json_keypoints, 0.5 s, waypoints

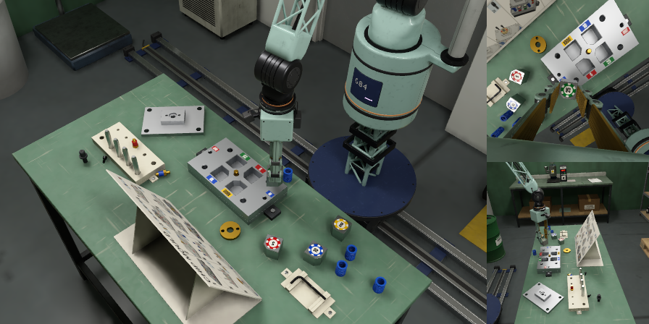R 715 117 138, 0 2 -100, -72 -69 -2, 45. Base. Camera 1390 741 1198, -44 -50 -75, -74 67 -1
{"arm": {"points": [714.9, 114.0, 257.8, 738.6, 139.3, 138.4, 691.6, 94.2, 137.3]}, "base": [0.0, 0.0, 0.000]}

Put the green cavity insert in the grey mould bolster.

{"arm": {"points": [725.5, -10.1, 250.9, 753.1, -5.4, 130.9, 698.1, -13.0, 130.8]}}
